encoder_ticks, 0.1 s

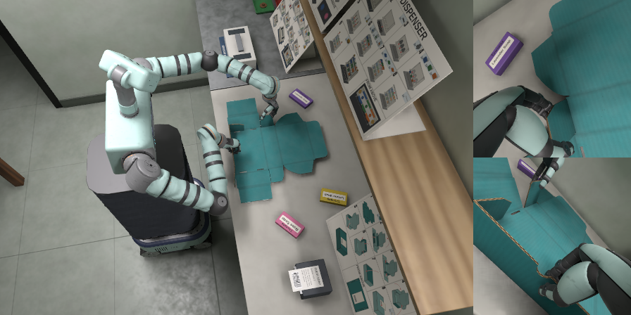R joints 57 29 -63 123 70 -135 137, 412 -28 50, 0 0 -100, 100 -5 0, 0, tips 13 32 104, 18 40 105, 3 41 104. L joints 82 34 -66 59 110 -104 103, 591 112 69, -50 -28 -82, -72 -40 57, 43, tips 12 -11 104, 17 -67 106, 3 -68 105. Torso joints 219. Base. Camera 359 -894 1526, 4 49 -87, 99 -15 -4
2693,2376,1335,3447,2848,507,3602,0,13,32,104,18,40,105,3,41,104,2987,2429,1295,2724,3303,867,3224,43,12,-11,104,17,-67,106,3,-68,105,219,0,0,2048

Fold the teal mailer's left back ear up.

2690,2377,1330,3442,2837,519,3594,0,19,66,85,15,17,91,5,31,97,3004,2400,1292,2703,3309,859,3239,42,12,-11,104,17,-65,106,3,-67,104,219,0,0,2048
